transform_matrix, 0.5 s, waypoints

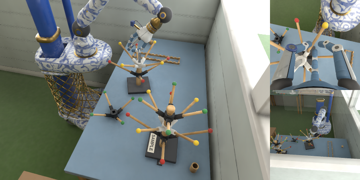R 389 -173 244, -65 -2 -76, 33 89 -31, 20, tips 0 -18 146, 15 9 146, -16 9 147. Base. Camera 469 -1070 819, -4 70 -71, 100 7 1
matrix: -0.680 0.330 -0.655 0.389 0.450 0.893 -0.018 -0.173 0.579 -0.307 -0.756 0.244; gripper: 0.020; thumb: 0.000 -0.018 0.146; index: 0.015 0.009 0.146; middle: -0.016 0.009 0.147
base: 0.000 0.000 0.000

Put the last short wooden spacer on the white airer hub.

matrix: -0.837 0.418 -0.353 0.372 0.449 0.894 -0.005 -0.163 0.313 -0.163 -0.936 0.347; gripper: 0.021; thumb: 0.000 -0.019 0.147; index: 0.016 0.009 0.147
